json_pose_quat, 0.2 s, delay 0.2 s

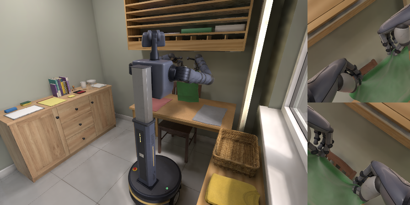R 717 -61 440, 23 18 -96, 92 29 27, 1, tips 16 30 124, 22 46 124, 4 47 125, -12 47 120, -28 49 109. L 683 85 446, 26 -13 -96, -96 9 -27, 0, tips 14 -49 121, 21 -55 125, 4 -62 125, -13 -62 121, -27 -58 109. Base. Camera -924 -710 788, 74 55 -39, 59 -81 -3
{"right": {"position": [0.717, -0.061, 0.440], "rotation": [0.039, 0.578, 0.803, 0.142], "gripper": 0.001, "thumb": [0.016, 0.030, 0.124], "index": [0.022, 0.046, 0.124], "middle": [0.004, 0.047, 0.125], "ring": [-0.012, 0.047, 0.120], "little": [-0.028, 0.049, 0.109]}, "left": {"position": [0.683, 0.085, 0.446], "rotation": [0.056, -0.662, 0.735, -0.137], "gripper": 0.000, "thumb": [0.014, -0.049, 0.121], "index": [0.021, -0.055, 0.125], "middle": [0.004, -0.062, 0.125], "ring": [-0.013, -0.062, 0.121], "little": [-0.027, -0.058, 0.109]}, "base": [0.000, 0.000, 0.000]}

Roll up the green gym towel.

{"right": {"position": [0.716, -0.061, 0.440], "gripper": 0.000, "thumb": [0.017, 0.047, 0.119], "index": [0.020, 0.038, 0.120], "middle": [0.005, 0.042, 0.123]}, "left": {"thumb": [0.017, -0.056, 0.118], "index": [0.021, -0.049, 0.122], "middle": [0.004, -0.060, 0.124]}}
